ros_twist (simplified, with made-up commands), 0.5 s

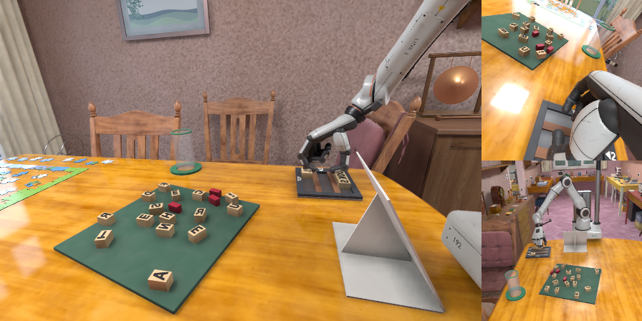R 386 -370 67, 1 22 -98, 99 -12 -1, 22, tips 24 36 155, 24 96 157, 9 62 105, -14 57 92, -31 56 82. Base. Camera 471 361 376, 23 -91 -35, -97 -23 -4

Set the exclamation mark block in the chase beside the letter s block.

twist: {linear: {x: 0.257, y: 0.116, z: 0.008}, angular: {x: 0.05, y: -0.01, z: -0.50}}
gripper: {position: 0.021}
thumb: {thumb_x: 0.000, thumb_y: 0.000, thumb_z: 0.000}
index: {index_x: 0.000, index_y: 0.000, index_z: 0.000}
middle: {middle_x: -0.002, middle_y: 0.000, middle_z: 0.001}
ring: {ring_x: 0.000, ring_y: 0.000, ring_z: 0.000}
little: {little_x: 0.001, little_y: -0.002, little_z: 0.005}
cmd_vel: {linear: {x: 0.000, y: 0.000}, angular: {z: 0.000}}
